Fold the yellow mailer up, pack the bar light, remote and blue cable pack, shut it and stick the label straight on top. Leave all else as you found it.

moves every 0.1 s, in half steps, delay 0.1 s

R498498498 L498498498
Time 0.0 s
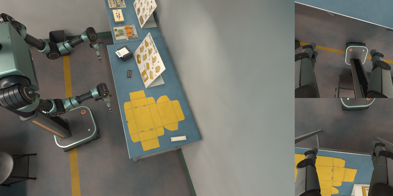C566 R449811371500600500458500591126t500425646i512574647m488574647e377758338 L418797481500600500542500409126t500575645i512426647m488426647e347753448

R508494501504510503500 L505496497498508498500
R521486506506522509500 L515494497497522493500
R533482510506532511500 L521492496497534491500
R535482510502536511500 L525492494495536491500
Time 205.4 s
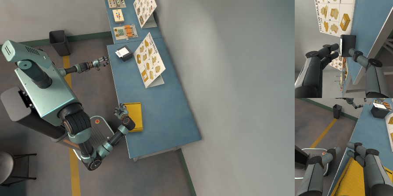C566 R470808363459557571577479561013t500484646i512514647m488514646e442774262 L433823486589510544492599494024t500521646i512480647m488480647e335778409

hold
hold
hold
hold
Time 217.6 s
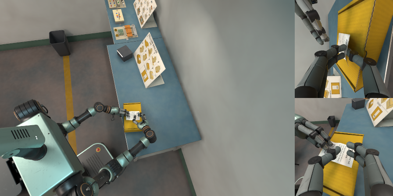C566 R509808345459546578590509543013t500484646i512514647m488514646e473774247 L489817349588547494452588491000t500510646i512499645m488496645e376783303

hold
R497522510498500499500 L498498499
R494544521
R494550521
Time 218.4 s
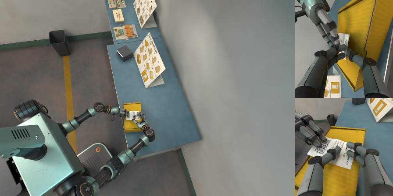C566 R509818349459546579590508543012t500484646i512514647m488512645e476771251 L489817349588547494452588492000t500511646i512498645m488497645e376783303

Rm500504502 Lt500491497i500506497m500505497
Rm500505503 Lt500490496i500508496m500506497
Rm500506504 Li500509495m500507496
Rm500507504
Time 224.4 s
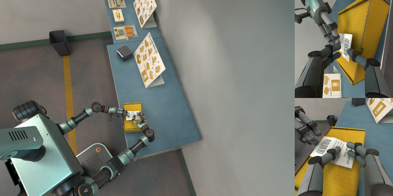C566 R508818349459546579590507543014t500484646i512514647m488516647e476771251 L484815349588547494452588492014t500516645i512485646m488485646e370783303

L452488518
Rm500526505 L442484531
L435480540
L429478543
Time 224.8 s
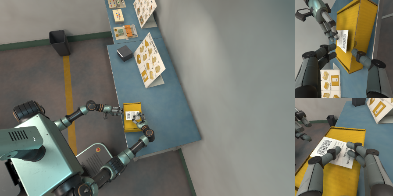C566 R508818349459546579590507543014t500484646i512514647m488516647e476771251 L472812353588547494452587492039t500529645i512473646m488473646e356782310

Rm500525505 L433478542
L460486527
L488496511
hold
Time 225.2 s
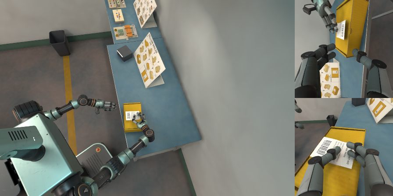C566 R508818349459546579590507543014t500484646i512514647m488516647e476771251 L461808359588547494452588492040t500529645i512472646m488472646e344777320

Rm500524505
hold
hold
R490520497496494502500
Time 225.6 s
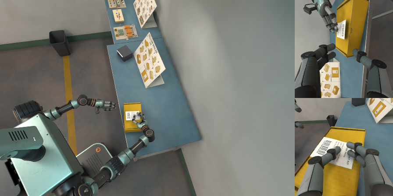C566 R508818349459546579590507543014t500484646i512514647m488516647e476771251 L461808359588547494453588492040t500529645i512472646m488472646e344777320

R471518495499484504500m500523506
R454516494501478506500
R442516492502474507500m500516504
R438516491502472507500m500508502
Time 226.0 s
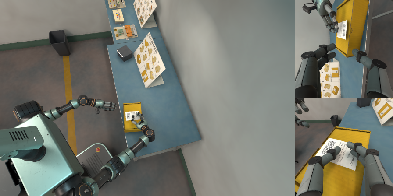C566 R503818348451543575585507552021t500484646i512514647m488531651e476770252 L462808359588547494452587492040t500529645i512472646m488472646e344777320

R439516490501472508500m500499500
R439514490498472509500m500490499
R440510488498472509500
Rm500486498
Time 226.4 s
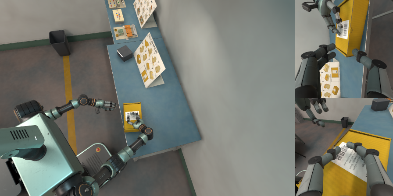C566 R492818347437539567574506567025t500484646i512514647m488538652e476769255 L462808360588547494452587492040t500529645i512472646m488472646e344777320

R497508495495500503500m500484497
R528506497493514499500m500482497
R545506498491522498500m500482496
R556506501491528498500m500487497
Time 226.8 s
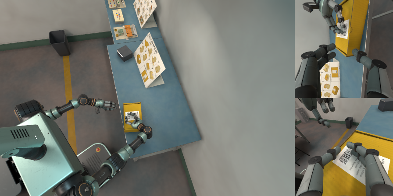C566 R493818347437540567575508566015t500484646i512514647m488519649e476769254 L461808360588547494452588491040t500529645i512472646m488472646e343777320

R557506502493530497500m500492497
R556506504492528494500m500498499
R556506504492528494500m500503501
R547506502493522497500m500507502
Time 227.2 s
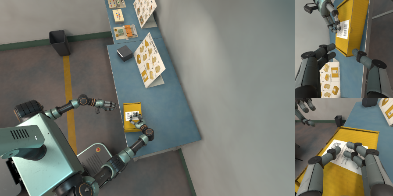C566 R504819349452545575586508550008t500484646i512514647m488504643e477770252 L461808360588547494452588492040t500529645i512472646m488472646e343777320

R525508497496512499500m500510504
R508510496m500513505
Rm500515506
Rm500517506
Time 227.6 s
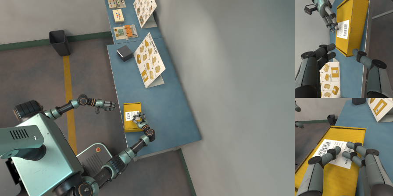C566 R509819349458546578590509543007t500484646i512514647m488503642e477770252 L461808360588547494452588492040t500529645i512472646m488472646e344777320

Rm500520507
Rm500522507
R503490493t500493500i500508500m500532506
R500456487t500487500i500514500m500536505
R495436468498500499500m500537501
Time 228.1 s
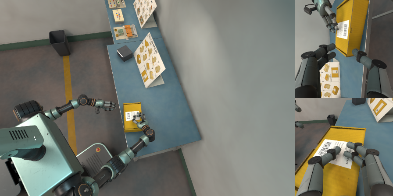C566 R509818348458547578590509543022t500480646i512518647m488522648e476772250 L462808360588547494452588492040t500529645i512472646m488472646e344777320

R487438439m500508499
R482456411m500492499
R480466400m500486499
R482468398
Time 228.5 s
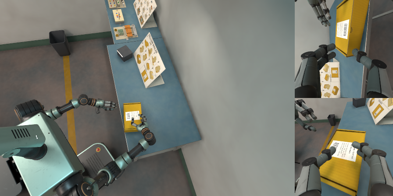C566 R507806336459548578590508542043t500471646i512528647m488535647e468779237 L462808360588547494452588492040t500529645i512472646m488472646e343777320

R483470402
R483470399m500498500
R482470401
R484476421
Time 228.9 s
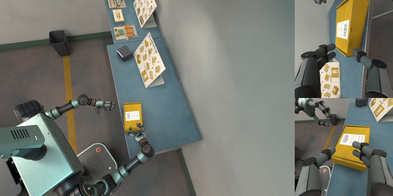C566 R503801315459548578590508542040t500471646i512528647m488529647e466782217 L462808360588547494452587492040t500529645i512472646m488472646e344777320

R490486458
hold
hold
hold
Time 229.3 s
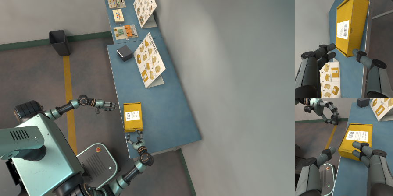C566 R502798308459547578590509543040t500471646i512528647m488528647e466781212 L462808360588547494452587492040t500529645i512472646m488472646e344777320

hold
hold
hold
hold
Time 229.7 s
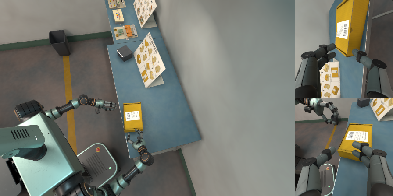C566 R502798308458547578590509543040t500471646i512528647m488528647e466781212 L462808360588547494452587492040t500529645i512472646m488472646e344777320

hold
hold
hold
hold
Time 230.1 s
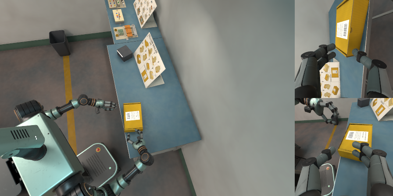C566 R502798308458547578590509543040t500471646i512528647m488528647e466781212 L462809360588547494452587492040t500529645i512472646m488472646e344777320

hold
hold
L498498499
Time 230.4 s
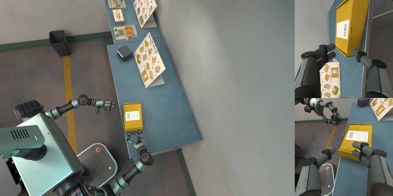C566 R502798308458547578590509543040t500471646i512528647m488528647e466781212 L462808360588547494452587492040t500529645i512472646m488472646e344777320

done
